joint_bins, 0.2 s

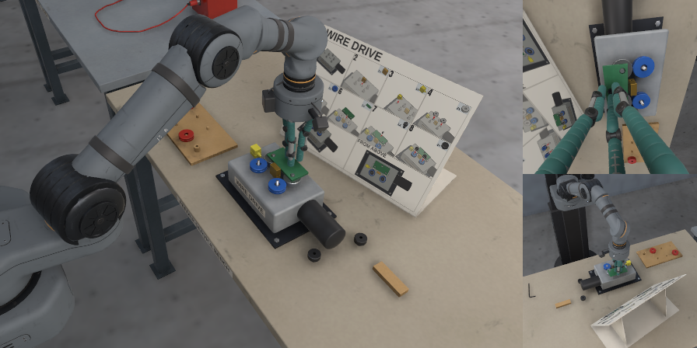R joints 9 -21 54 61 -21 76 -137, 686 80 107, 1 0 -100, -79 -61 -1, 15. Torso joints 800. Base. Camera 161 -584 877, 39 60 -70, 84 -54 2

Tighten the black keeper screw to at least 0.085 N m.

129 127 129 126 128 129 102 29 128 128 128 128
